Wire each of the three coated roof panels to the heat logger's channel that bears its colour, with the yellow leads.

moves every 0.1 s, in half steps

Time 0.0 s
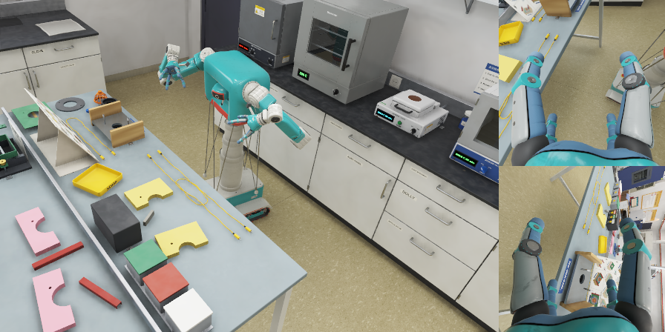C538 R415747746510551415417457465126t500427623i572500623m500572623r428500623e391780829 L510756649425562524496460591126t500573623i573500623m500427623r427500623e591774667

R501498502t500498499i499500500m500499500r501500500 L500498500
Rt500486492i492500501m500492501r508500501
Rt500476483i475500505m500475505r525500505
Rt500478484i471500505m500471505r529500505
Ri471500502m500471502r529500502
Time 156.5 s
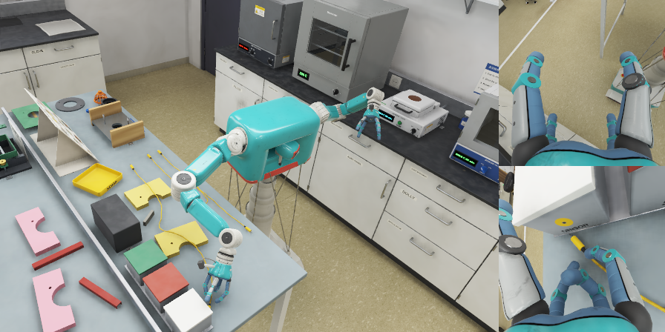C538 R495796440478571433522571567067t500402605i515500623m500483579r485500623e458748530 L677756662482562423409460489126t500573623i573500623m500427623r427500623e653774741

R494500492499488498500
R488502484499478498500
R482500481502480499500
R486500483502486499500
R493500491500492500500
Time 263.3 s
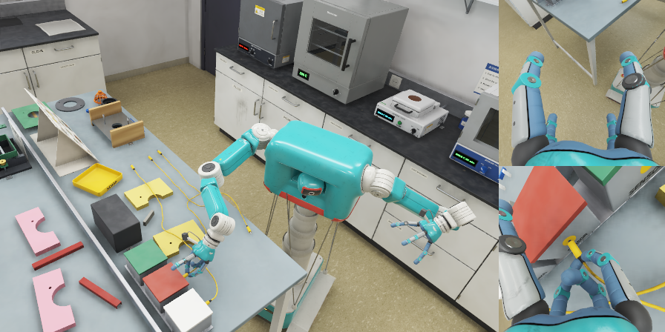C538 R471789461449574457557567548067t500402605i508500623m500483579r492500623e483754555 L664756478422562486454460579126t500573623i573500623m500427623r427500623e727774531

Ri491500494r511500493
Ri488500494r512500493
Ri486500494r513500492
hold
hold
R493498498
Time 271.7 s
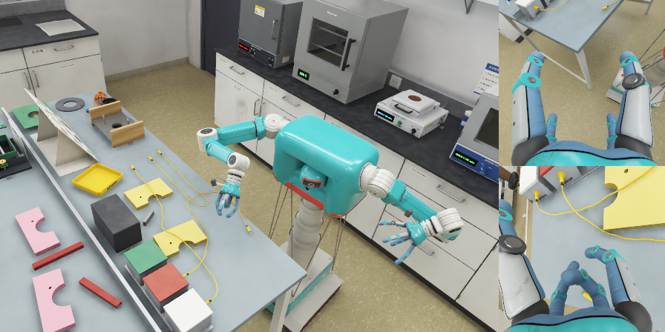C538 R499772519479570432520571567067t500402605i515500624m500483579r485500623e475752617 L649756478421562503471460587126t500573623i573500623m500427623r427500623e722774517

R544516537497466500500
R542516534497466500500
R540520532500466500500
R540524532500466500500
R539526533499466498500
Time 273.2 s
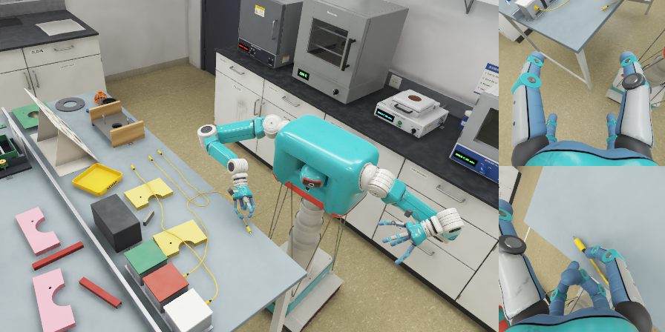C538 R521791536521568430480573565067t500402605i515500624m500483579r485500623e474762637 L649756478421562503471460587126t500573623i573500623m500427623r427500623e722774517

R508510484500492500500
R513524472500486500500
R513528472500488500500
R510524480500494500500
R505512491
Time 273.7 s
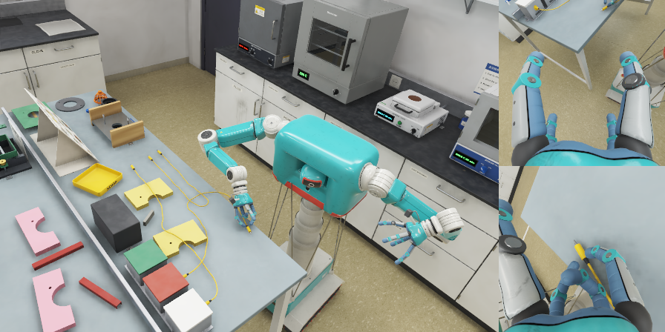C538 R523797531526568432475573564067t500402605i515500624m500483579r485500623e475765632 L649756478421562503471460587126t500573623i573500623m500427623r427500623e722774517

hold
hold
hold
hold
R502502496
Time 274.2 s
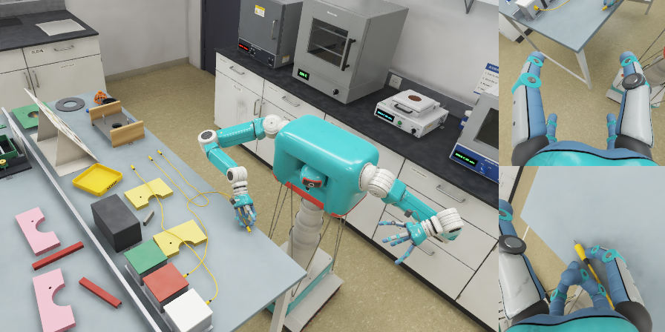C538 R523797530526568432475573564067t500402605i515500624m500483579r485500623e476765631 L649756478421562503471460587126t500573623i573500623m500427623r427500623e722774517

R505506491
R505510491
R502508493
R502506496
hold
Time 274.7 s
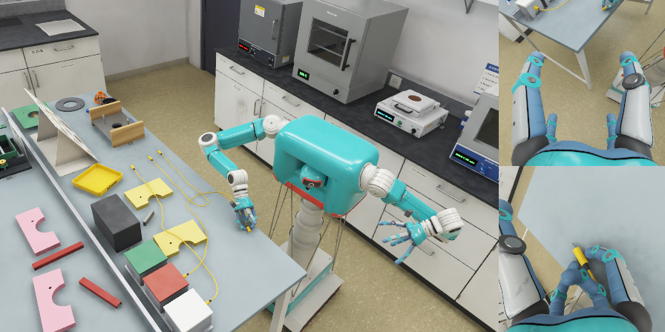C538 R524800528526568432475573564067t500402605i515500624m500483579r485500623e476767629 L649756478421562503471460587126t500573623i573500623m500427623r427500623e722774517

hold
Ri500500499
R500500500
hold
hold
R500498500
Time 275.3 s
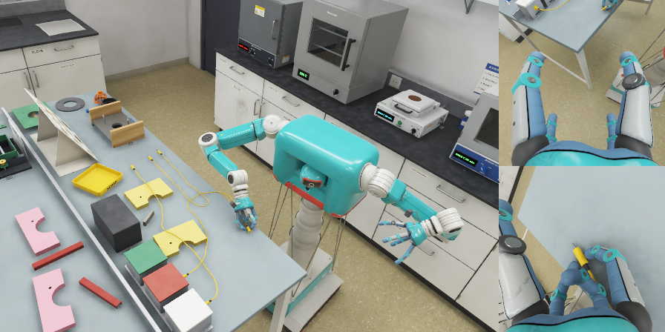C538 R524800528526568432475573564067t500402605i515500623m500483579r485500623e477768629 L649756478421562503471460587126t500573623i573500623m500427623r427500623e722774517

R500496500
Rr500500499
hold
Rr499500500
Rr500500501
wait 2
Ri498500500r502500500
Rr502500500
Ri498500500r502500500
Ri498500500r502500500
Ri498500500r502500500
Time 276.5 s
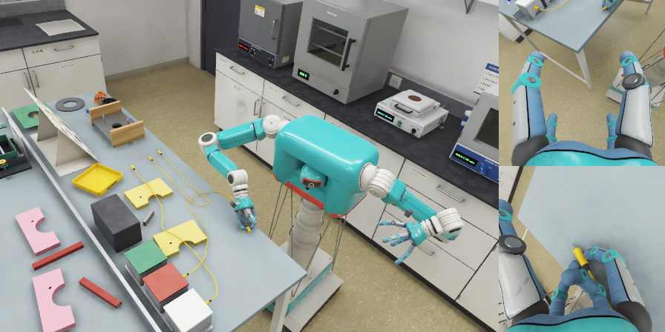C538 R524800528526568432475573564067t500402605i513500623m500483579r487500624e476767629 L649756478421562503471460587126t500573623i573500623m500427623r427500623e722774517

Ri498500500r502500500
Ri498500500r502500500
Ri498500500r502500500
Ri498500500r502500500
Ri498500500
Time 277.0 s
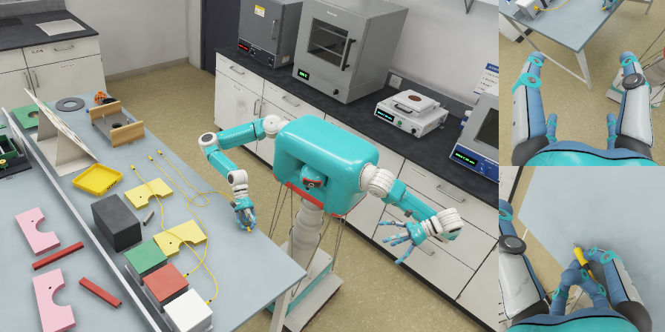C538 R524800528526568432475573564067t500402605i511500623m500483579r488500624e476767629 L649756478421562503471460587126t500573623i573500623m500427623r427500623e722774517

Rr502500500
Ri498500500r503500500
Rr503500499
R501496502r505500498
R500492500i498500500
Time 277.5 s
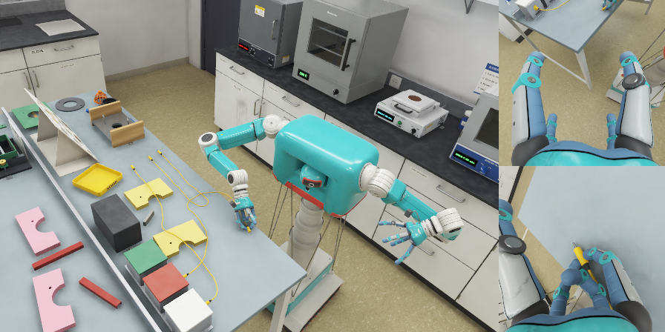C538 R524800528526568432475573564067t500402605i511500624m500483579r489500625e476767629 L649756478421562503471460587126t500573623i573500623m500427623r427500623e722774517

R499488498
R497486492500502500500
R488488481500506500500
R478490472500512500500
R467492468500522500500
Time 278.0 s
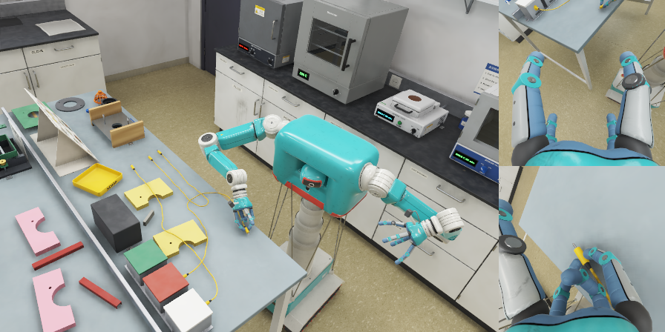C538 R522797526524568431477573564067t500402605i512500625m500483579r490500624e477766627 L649756478421562503471460587126t500573623i573500623m500427623r427500623e722774517

R458492469500530500500
R454492477500534500500
R456494486500534500500
R456496496500534500500e502506499
R460496501498532501500e501504502
